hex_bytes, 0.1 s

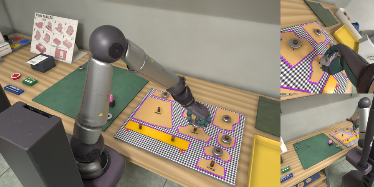R 244 681 654, 0 100 0, 98 0 -18, 33, tips 16 22 124, 24 71 125, 6 69 125, -10 43 56, -22 42 51. Base. Camera 746, -1 61 79, 100 1 0

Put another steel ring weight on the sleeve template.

7FD802822800800800D03800800800800800800800800800800800800800800800800800800
